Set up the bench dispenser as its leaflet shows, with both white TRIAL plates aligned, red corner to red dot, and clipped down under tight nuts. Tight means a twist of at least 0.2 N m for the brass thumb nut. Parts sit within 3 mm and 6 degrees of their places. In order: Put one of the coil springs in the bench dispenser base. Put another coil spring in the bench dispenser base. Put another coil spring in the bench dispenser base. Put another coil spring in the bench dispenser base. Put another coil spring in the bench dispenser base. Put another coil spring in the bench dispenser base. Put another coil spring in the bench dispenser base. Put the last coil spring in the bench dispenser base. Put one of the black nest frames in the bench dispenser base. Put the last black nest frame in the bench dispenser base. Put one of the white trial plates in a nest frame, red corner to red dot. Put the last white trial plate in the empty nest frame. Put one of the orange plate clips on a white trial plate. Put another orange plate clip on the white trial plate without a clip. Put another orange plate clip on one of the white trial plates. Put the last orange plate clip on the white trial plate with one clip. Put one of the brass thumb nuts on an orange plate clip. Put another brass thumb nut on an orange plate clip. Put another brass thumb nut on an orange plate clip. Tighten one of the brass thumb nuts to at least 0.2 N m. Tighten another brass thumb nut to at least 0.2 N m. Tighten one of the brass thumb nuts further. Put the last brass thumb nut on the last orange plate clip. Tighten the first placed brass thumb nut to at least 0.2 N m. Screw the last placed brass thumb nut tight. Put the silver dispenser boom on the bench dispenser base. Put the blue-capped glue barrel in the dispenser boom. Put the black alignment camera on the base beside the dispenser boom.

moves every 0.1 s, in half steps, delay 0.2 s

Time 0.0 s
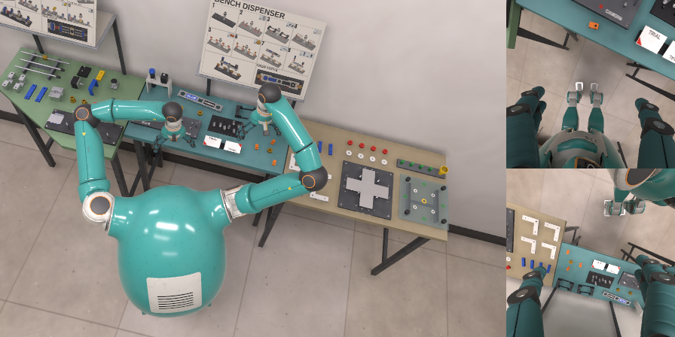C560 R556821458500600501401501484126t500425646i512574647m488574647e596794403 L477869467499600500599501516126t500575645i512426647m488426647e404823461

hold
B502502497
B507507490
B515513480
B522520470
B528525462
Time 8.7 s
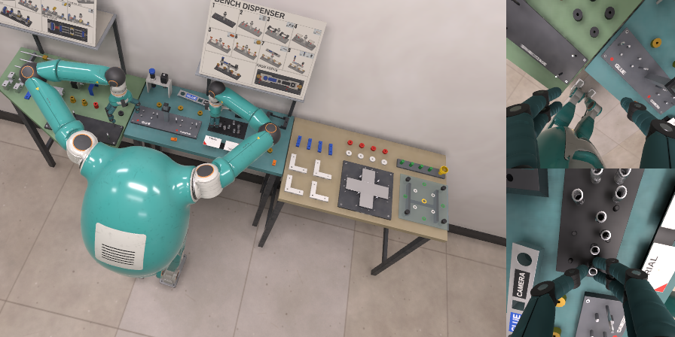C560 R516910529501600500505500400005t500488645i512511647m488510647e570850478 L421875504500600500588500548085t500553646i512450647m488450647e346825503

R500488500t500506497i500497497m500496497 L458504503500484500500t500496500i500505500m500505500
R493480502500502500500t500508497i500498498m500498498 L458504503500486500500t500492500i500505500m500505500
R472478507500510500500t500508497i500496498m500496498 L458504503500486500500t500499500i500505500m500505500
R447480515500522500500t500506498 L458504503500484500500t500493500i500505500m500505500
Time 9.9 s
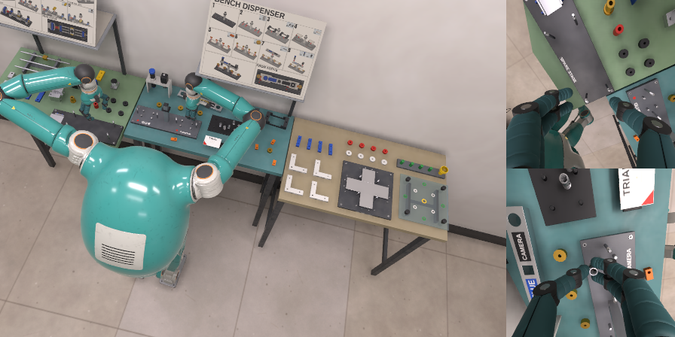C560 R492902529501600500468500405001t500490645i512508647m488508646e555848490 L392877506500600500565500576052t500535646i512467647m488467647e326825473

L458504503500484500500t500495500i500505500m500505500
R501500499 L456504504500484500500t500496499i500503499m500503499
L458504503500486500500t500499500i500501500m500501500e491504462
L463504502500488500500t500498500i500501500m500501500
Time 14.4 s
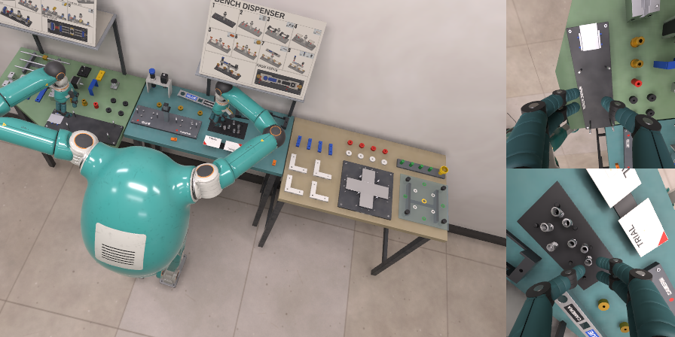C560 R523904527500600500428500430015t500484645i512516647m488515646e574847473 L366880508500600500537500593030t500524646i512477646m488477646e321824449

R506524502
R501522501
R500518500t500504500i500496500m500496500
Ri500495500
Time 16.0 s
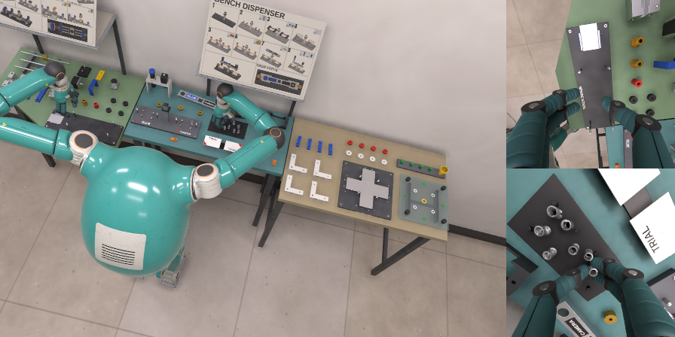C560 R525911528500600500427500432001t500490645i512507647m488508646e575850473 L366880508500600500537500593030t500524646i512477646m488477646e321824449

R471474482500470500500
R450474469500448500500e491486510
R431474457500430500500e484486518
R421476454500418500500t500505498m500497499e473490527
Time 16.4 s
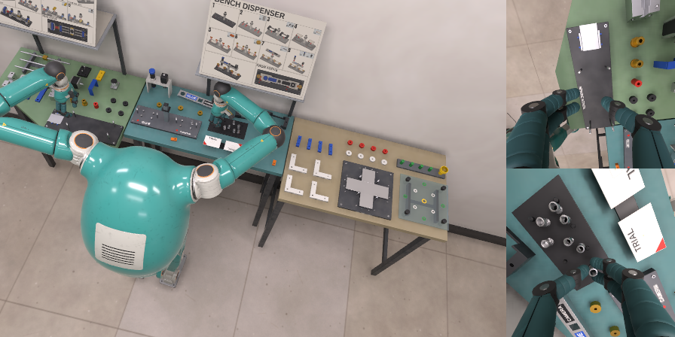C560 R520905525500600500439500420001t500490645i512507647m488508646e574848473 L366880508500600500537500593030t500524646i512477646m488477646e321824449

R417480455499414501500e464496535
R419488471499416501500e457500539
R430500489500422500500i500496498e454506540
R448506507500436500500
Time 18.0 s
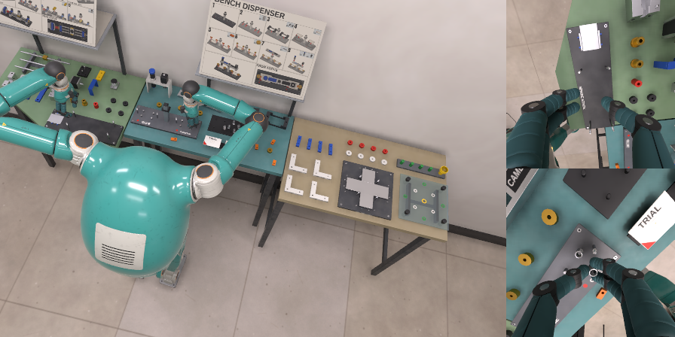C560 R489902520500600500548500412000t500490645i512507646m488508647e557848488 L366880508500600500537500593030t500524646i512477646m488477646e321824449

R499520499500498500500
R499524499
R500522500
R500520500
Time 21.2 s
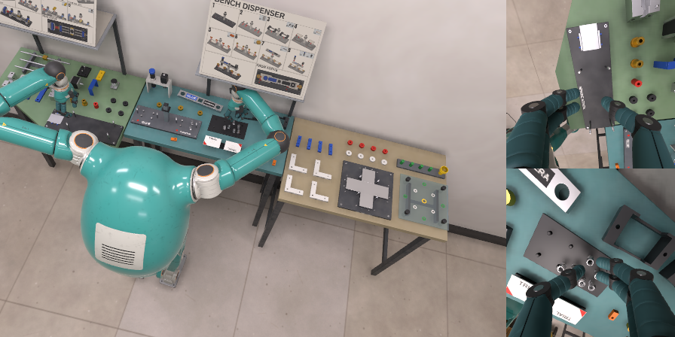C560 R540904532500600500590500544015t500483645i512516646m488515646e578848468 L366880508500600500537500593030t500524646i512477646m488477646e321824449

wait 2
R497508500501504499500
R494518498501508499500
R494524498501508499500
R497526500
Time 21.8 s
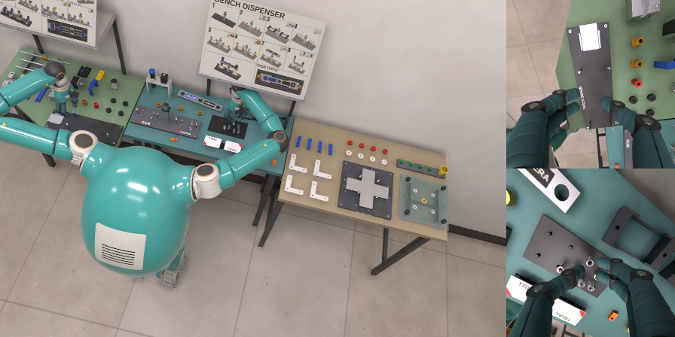C560 R539905532500600500591499542015t500483645i512516646m488515646e578849468 L366880508500600500537500593030t500524646i512477646m488477646e321824449

R499522501500502500500
R500518500t500504500i500497500m500496500
R500510500t500505500i500496500m500495500
Ri500496500
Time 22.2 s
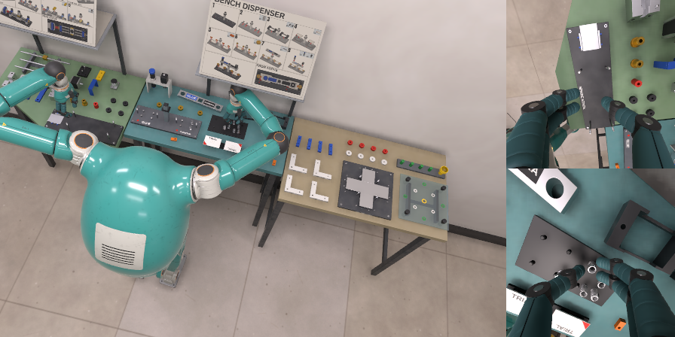C560 R539910532501600501592499540015t500483645i512516646m488515646e578850468 L366880508500600500537500593030t500524646i512477646m488477646e321824449

Rt500505500i500496500m500495500
Rt500505500i500496500m500495500
Rt500502500i500496500m500495500
Rt500499500i500495500m500499500
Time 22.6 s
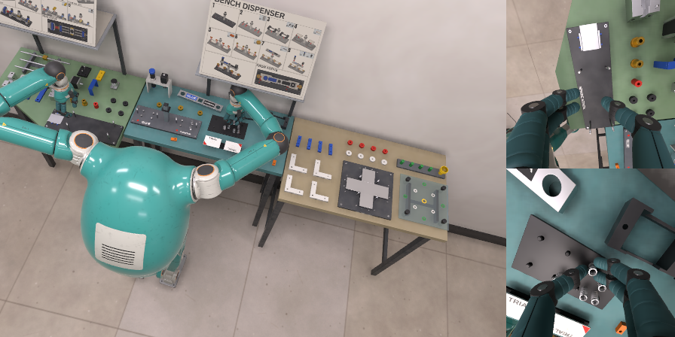C560 R539911532501600501592499539006t500488645i512512646m488511647e578851468 L366880508500600500537500593030t500524646i512477646m488477646e321824449

R500500500t500504498i500498499m500498499
Rt500508497i500497498m500497498
Rt500507497i500499498
R500498500t500505498i500498499
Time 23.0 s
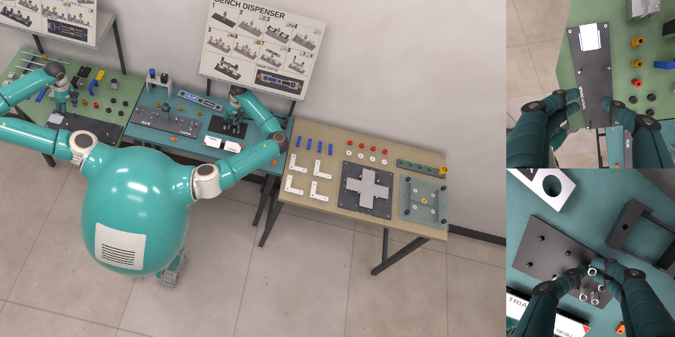C560 R539911532501600501592499539003t500488646i512509647m488508647e578851468 L366880508500600500537500593030t500524646i512477646m488477646e321824449

R500488500i500497499
R494476500t500503499
R472474499500504500500e490484515
R445478499500506500500
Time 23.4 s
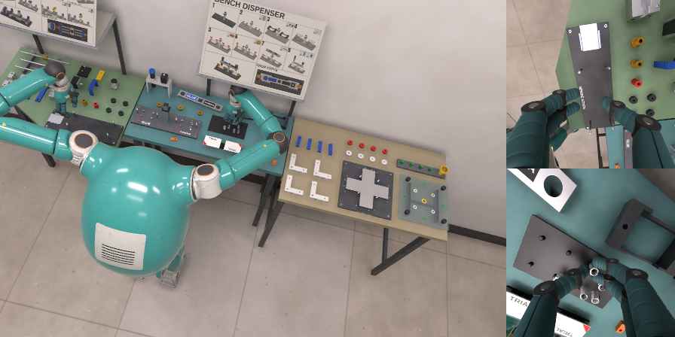C560 R539910532501600501592499539001t500491645i512511646m488508646e578851468 L366880508500600500537500593030t500524646i512477646m488477646e321824449

R411484498500510500500
R382488497500514500500
R369494494499516499500
R369496491500516500500
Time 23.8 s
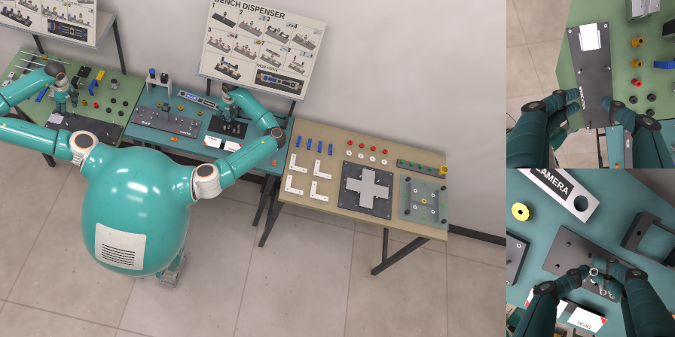C560 R527905532501600501594499535001t500491645i512511646m488507646e574849474 L366880508500600500537500593030t500524646i512477646m488477646e321824449

R371492482500518500500
R379490471500520500500
R401494463500518500500
R426498463499518501500
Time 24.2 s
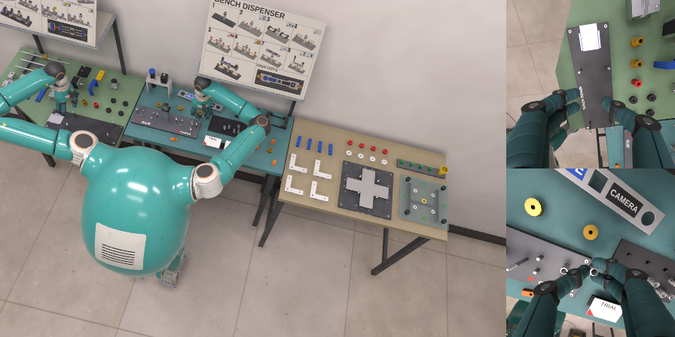C560 R498903530501600501597499523001t500491645i512510646m488507646e559850488 L366880508500600500537500593030t500524646i512477646m488477646e321824449

R450502472499514501500
R469502483500508500500
R482502490501504501500
R491502495
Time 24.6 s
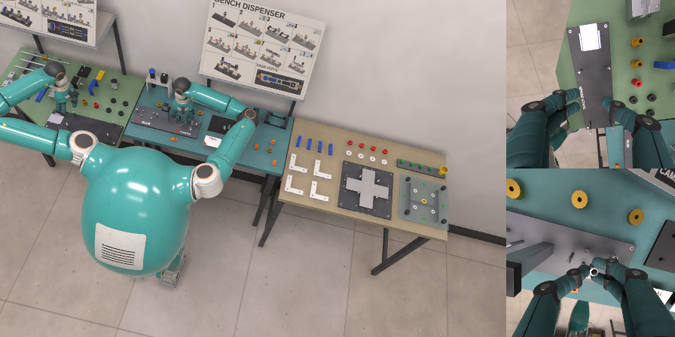C560 R479903522501600500600499509001t500491645i512510646m488507646e547851494 L366880508500600500537500593030t500524646i512477646m488477646e321824449

R496500499499502501500
R497500500
hold
hold
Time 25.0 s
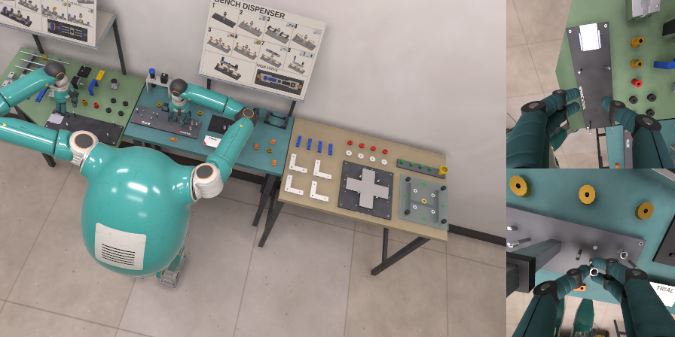C560 R477903521501600501600499508001t500491645i512510646m488507646e546851495 L366880508500600500537500593030t500524646i512477646m488477646e321824449

hold
R500508500
R499516499
R499520499501500499500
R500520500
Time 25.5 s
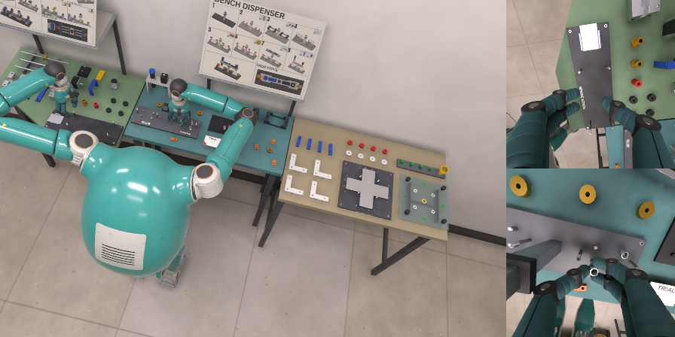C560 R477904521500600500600500507001t500491645i512510646m488507646e546852495 L366880508500600500537500593030t500524646i512477646m488477646e321824449

R500520500
R500518500
R500510500t500501499i500499499m500501500
Rt500497500i500502500m500504501
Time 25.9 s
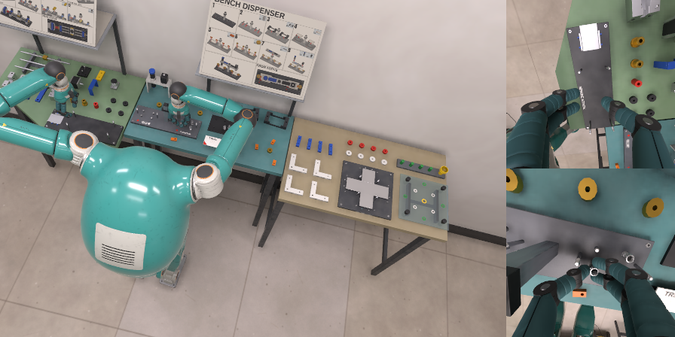C560 R477908521501600501600499508001t500491645i512510646m488507646e546854495 L366880508500600500537500593030t500524646i512477646m488477646e321824449

Rt500494500i500504500m500507500
Rm500507501
Ri500503500
R500498500
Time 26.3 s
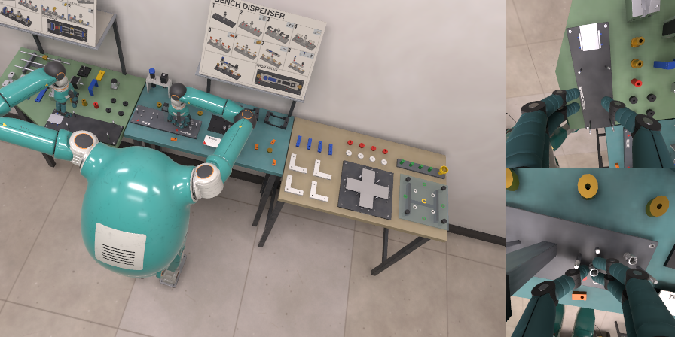C560 R477909521501600501600499508006t500488645i512512646m488510646e546855494 L366880508500600500537500593030t500524646i512477646m488477646e321824449

R500486500
R500474500
R505470494500496500500
R517472483500488500500e519476490
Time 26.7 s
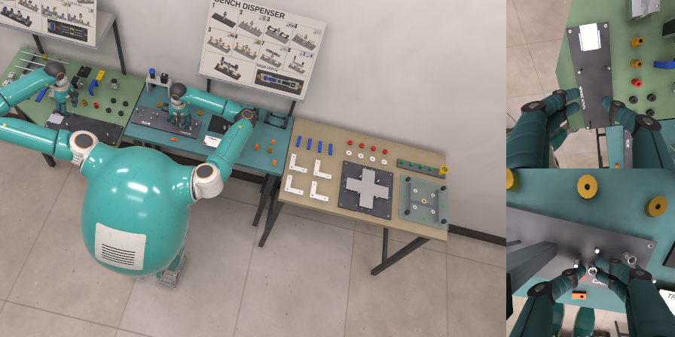C560 R477908521501600501600499507013t500485645i512514646m488515647e546854495 L366880508500600500537500593030t500524646i512477646m488477646e321824449

R543476469500472500500
R570480460497456500500t500499500
R596488470497444500500
R613492490500434500500i500501500
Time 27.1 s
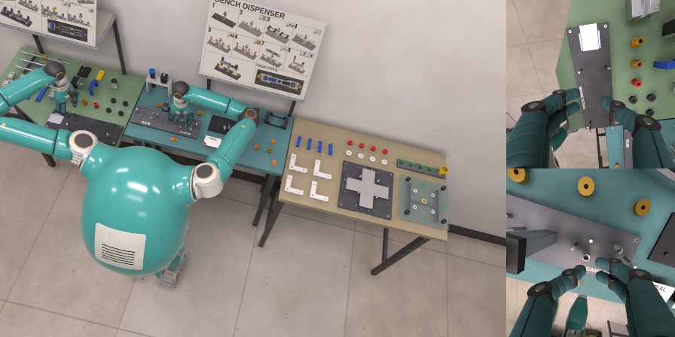C560 R482902518501600502598499518013t500485645i512515646m488515647e551849492 L366880508500600500537500593030t500524646i512477646m488477646e321823449

R617500513500430500500
R615508530497430500500t500499500m500501499
R610512539497432500500
R600512538500438500500m500501500
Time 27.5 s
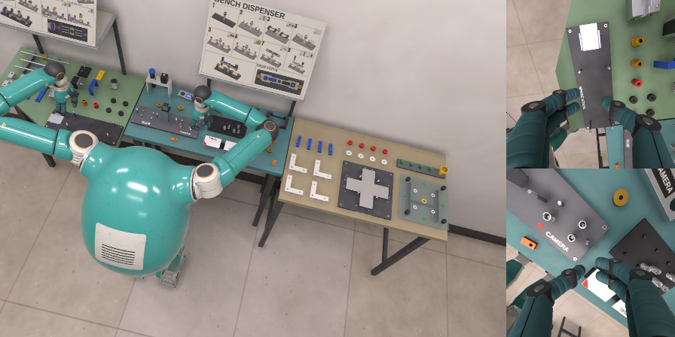C560 R508900515500600501575499566014t500484645i512515646m488515647e573848475 L366880508500600500537500593030t500524646i512477646m488477646e321823449

R583510533501448499500
R564508527501458499500
R542506519500472500500
R526504510500484500500
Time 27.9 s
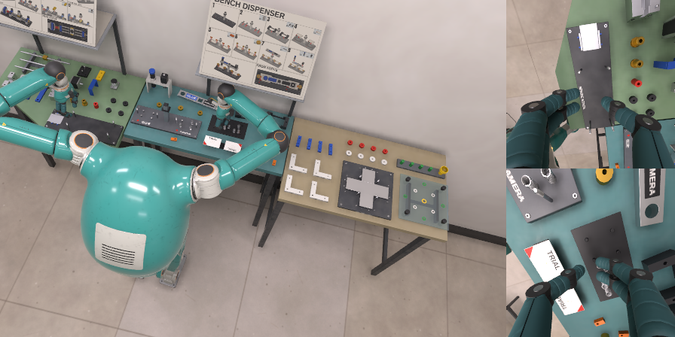C560 R527903522500600500544500590015t500483645i512515646m488516646e578848468 L366880508500600500537500593030t500524646i512477646m488477646e321823449

R514502505500490500500
R507500504
R503500503500498500500
hold
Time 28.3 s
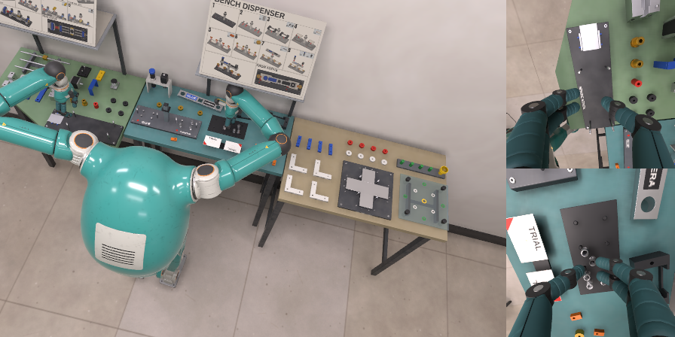C560 R534904525500600500529500596016t500483645i512515646m488516647e580849466 L366880508500600500537500593030t500524646i512477646m488477646e321823449

hold
R500500500
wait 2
R499508499e501496499
R497518497
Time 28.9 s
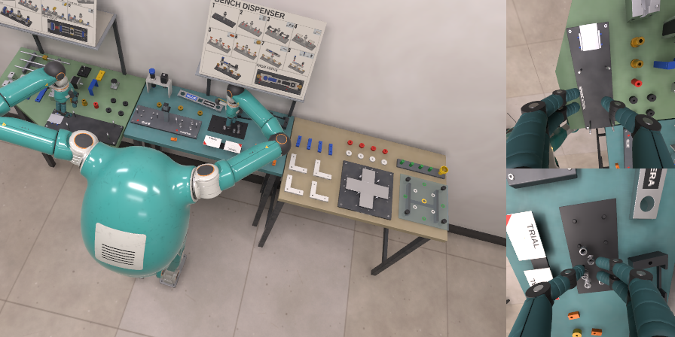C560 R535904525500600500528500596016t500483645i512515646m488516647e580849466 L366880508500600500537500593030t500524646i512477646m488477646e321823449

R497526497501502501500
R497528500
R500524500
R500516500t500504500i500497500m500496500
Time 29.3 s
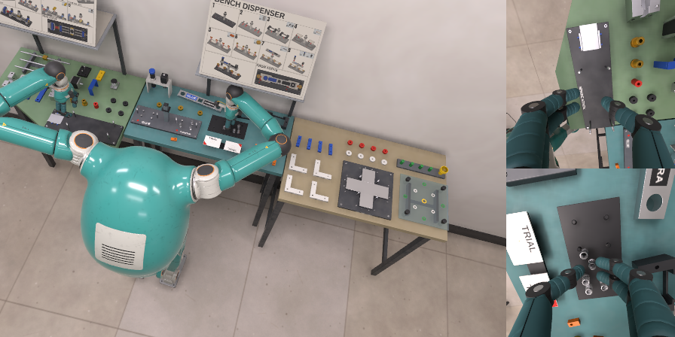C560 R534908525500600501529499596016t500483645i512515646m488516647e580849466 L366880508500600500537500593030t500524646i512477646m488477646e321824449

Ri500496500m500495500
Rt500504500i500496500m500495500
Rt500505500i500496500m500495500
R500502500i500496500m500495500
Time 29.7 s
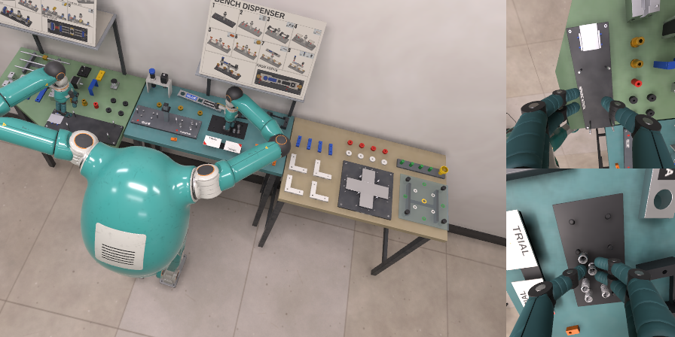C560 R534911525500600501529499596009t500486645i512513646m488513647e580851465 L366880508500600500537500593030t500524646i512477646m488477646e321824449

Rt500505500i500496500m500495500
R500500500t500499500i500495500m500499500
Rt500499500i500495500
Rt500502499i500499499m500497499
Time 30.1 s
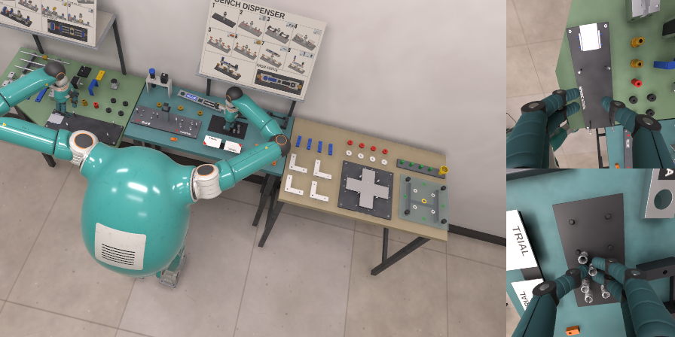C560 R534911525500600501529499596003t500489646i512510647m488509647e580851465 L366880508500600500537500593030t500524646i512477646m488477646e321824449

Rt500507498i500498498m500495498
R500498500
R500486500i500497499
R496472499500496500500
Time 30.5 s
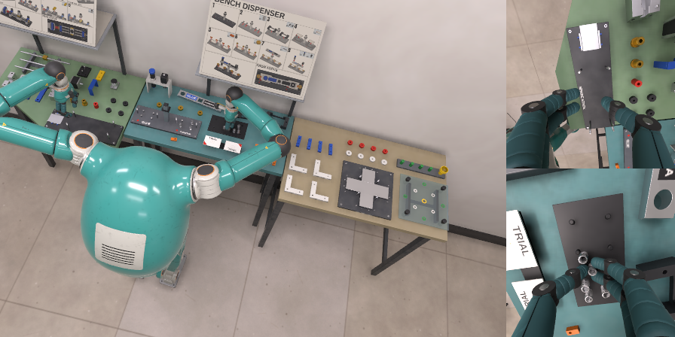C560 R534911525500600501529499596001t500490646i512509647m488507647e580851465 L366880508500600500537500593030t500524646i512477646m488477646e321824449

R478460491501484499500
R456454483501470499500
R422462474499456499500
R392476468499448499500
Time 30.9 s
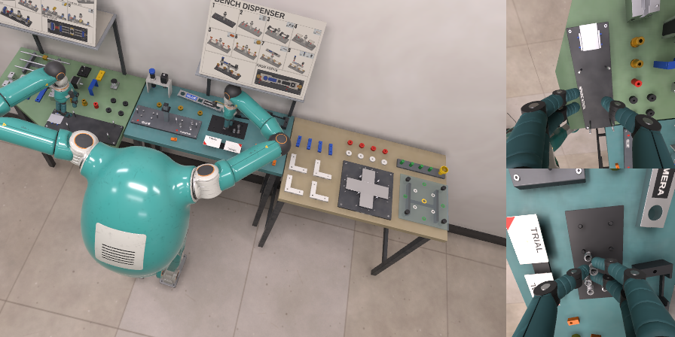C560 R531904524500600502521498598000t500491645i512510647m488507646e580849466 L366880508500600500537500593030t500524646i512477646m488477646e321824449

R378484469500444500500e444498563
R374486477500442500500m500496499
R381494499500444500500
R391504524499446501500t500505498i500496498
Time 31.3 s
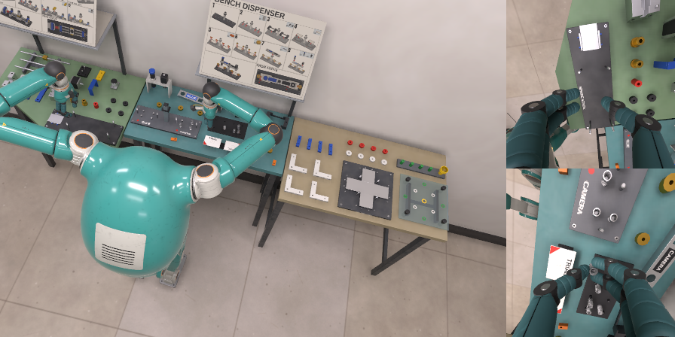C560 R507899518500600501481499598000t500491646i512509647m488507646e572848476 L366880508500600500537500593030t500524646i512477646m488477646e321824449

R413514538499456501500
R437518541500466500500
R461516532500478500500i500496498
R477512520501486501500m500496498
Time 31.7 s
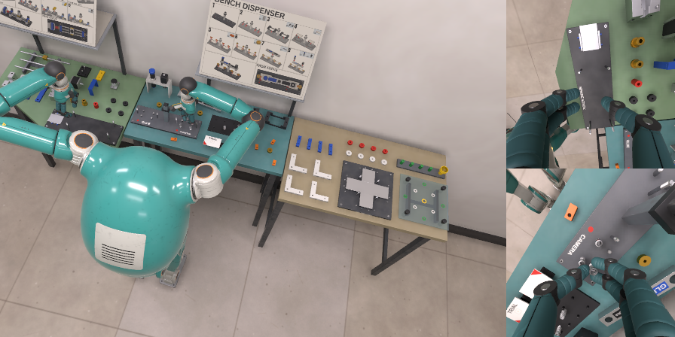C560 R485900523500600500447500585000t500491646i512509647m488506647e554850491 L366880508500600500537500593030t500524646i512477646m488477646e321824449

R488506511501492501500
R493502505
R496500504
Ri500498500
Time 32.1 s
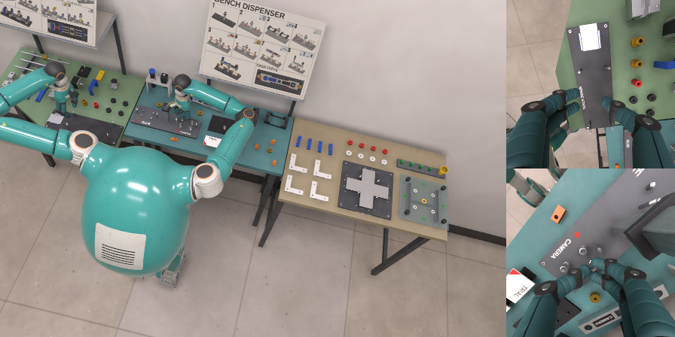C560 R480902527500600501438500579000t500493645i512507645m488504646e547851494 L366880508500600500537500593030t500524646i512477646m488477646e321824449

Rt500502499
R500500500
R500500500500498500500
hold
